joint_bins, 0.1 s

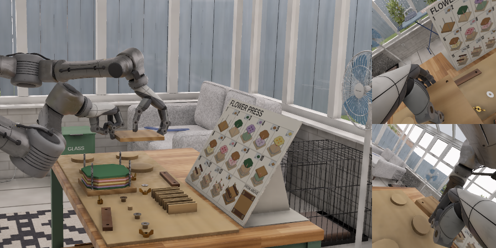R joints 58 8 -65 87 0 -69 69, 695 161 132, 40 15 -91, 85 31 42, 0, tips 22 47 87, 19 48 133, 7 47 80, -11 43 71. L joints 69 35 -52 69 61 -77 45, 811 155 145, -24 -11 -96, -97 0 25, 71, tips 12 -8 134, 24 -94 135, 7 -94 135, -11 -95 132. Torso joints 738. Base. Camera 274 -1629 526, 34 92 -19, 94 -34 3

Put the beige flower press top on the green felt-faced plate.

124 135 127 142 127 124 128 0 128 128 128 128 128 128 128 128 128 128 128 128 127 130 125 141 127 126 139 165 128 128 128 128 128 128 128 128 128 128 128 128 128 128 128 128
